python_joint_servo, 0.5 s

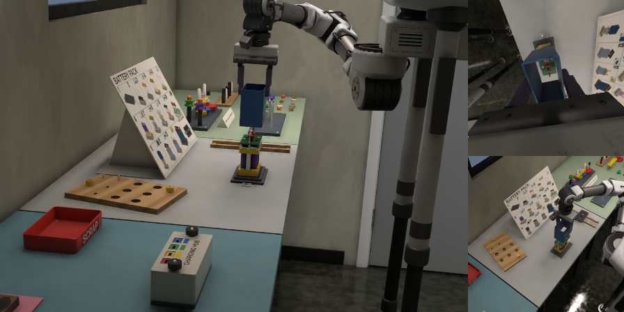R joints 75 106 -62 131 -59 100 -28, 550 -27 239, 0 0 -100, 100 0 0, 58. Torso joints 589. Base. Camera 381 1662 548, 12 -95 -28, -99 -14 4
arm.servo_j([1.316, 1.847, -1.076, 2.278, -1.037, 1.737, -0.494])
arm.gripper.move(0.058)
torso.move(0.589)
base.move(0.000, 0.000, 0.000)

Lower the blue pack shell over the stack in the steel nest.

arm.servo_j([1.325, 1.845, -1.093, 2.289, -1.048, 1.722, -0.500])
arm.gripper.move(0.054)
